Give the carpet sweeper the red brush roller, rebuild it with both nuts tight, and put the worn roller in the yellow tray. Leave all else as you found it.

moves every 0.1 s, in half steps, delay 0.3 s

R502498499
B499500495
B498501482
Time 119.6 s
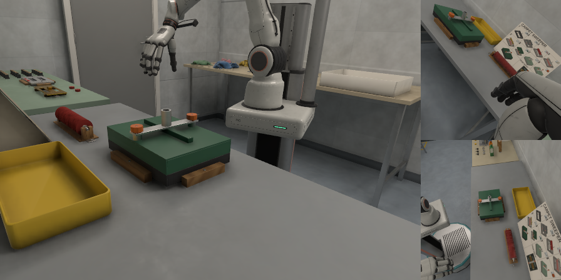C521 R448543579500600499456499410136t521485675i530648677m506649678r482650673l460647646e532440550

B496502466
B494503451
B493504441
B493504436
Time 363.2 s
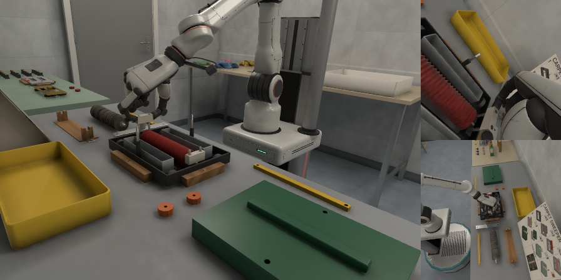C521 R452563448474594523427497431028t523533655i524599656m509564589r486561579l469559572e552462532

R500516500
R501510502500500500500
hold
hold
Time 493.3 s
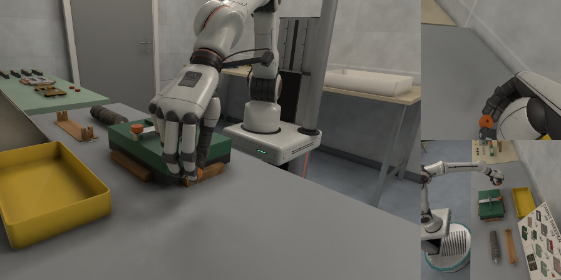C521 R494563373501600500455500411020t522546676i533589678m509587677r485561580l469559572e541472499

R494446580500488500500
R491436599497486500500t502510497i499493498
R493448599500486497500m500497499
R492458603502484499500
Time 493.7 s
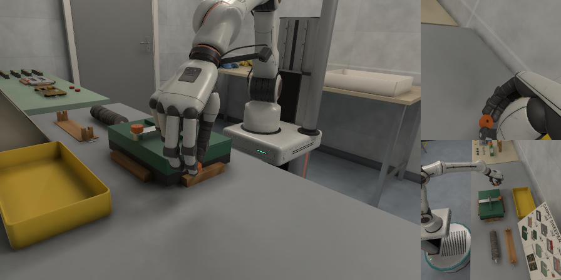C521 R494559379500600500458500409021t522546676i533589678m509587677r485561580l469559572e541470502

R493466607502484499500i499492498
R491474611503484497500
R492480610503484497500
R492486610503484497500
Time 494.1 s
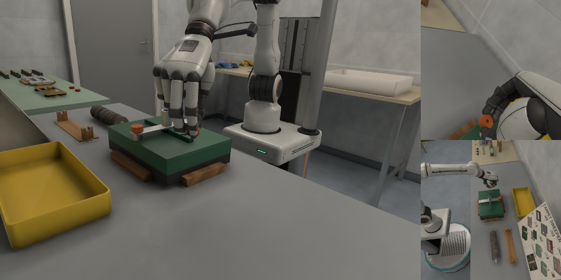C521 R492548400500600498468498405020t522547676i534589678m509587677r485561580l469559572e547463520

R491488611504484499500
R491494606504484499500
R494502593503486497500
R496518561
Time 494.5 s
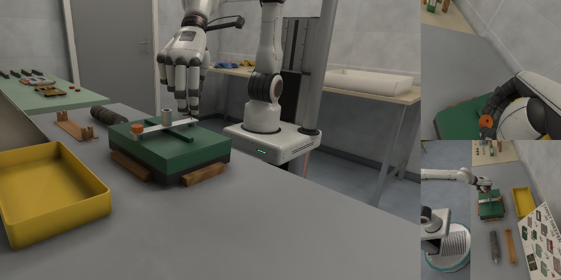C521 R490544424501600498480498402020t522547676i534589678m509587677r485561580l469559572e555461536

R497532531504496499500
R499526511
hold
hold
